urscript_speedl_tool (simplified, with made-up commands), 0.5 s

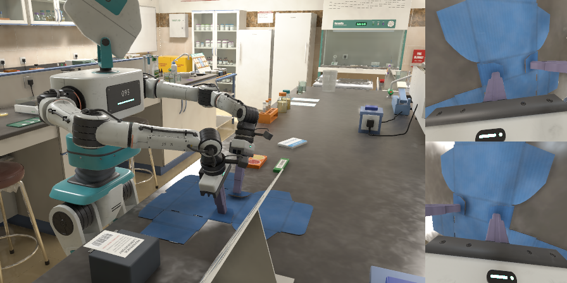R 29 521 1001, 14 93 34, -36 37 -86, 0. L 84 519 1138, -14 92 -35, -35 -38 -85, 0. Base. Camera 544, 0 29 96, 100 0 0

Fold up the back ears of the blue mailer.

right: speedl(in_tool([0.001, 0.035, -0.100, -0.12, 0.01, 0.00]), a=5)
right: rq_move(254)
left: speedl(in_tool([0.000, -0.036, -0.101, 0.14, 0.00, 0.00]), a=5)
left: rq_move(255)
set_base([0.000, 0.000, 0.000])
